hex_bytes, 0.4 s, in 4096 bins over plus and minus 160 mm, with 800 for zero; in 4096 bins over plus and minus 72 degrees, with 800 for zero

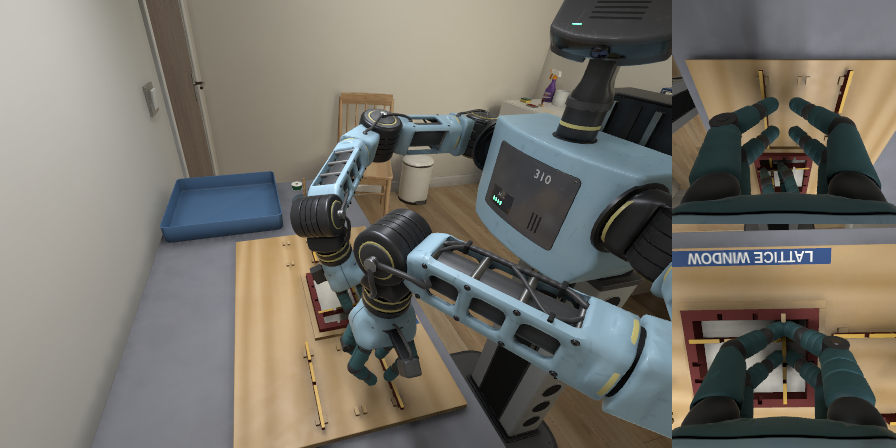R 50 479 455, 33 94 8, 23 0 -97, 0, tips 19 -5 129, 19 5 130, -19 7 131, -19 -7 130. L 66 437 293, 0 100 2, -97 0 -23, 10, tips 19 13 131, 19 -13 131, -19 -13 131, -19 13 131. Base. Camera 518, 1 55 84, 100 -2 0

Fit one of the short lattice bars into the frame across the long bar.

7FE802806800800800FF3800800800800800800800800800800800800800800800800800800E8C800800800800800800800800800800800800800800800
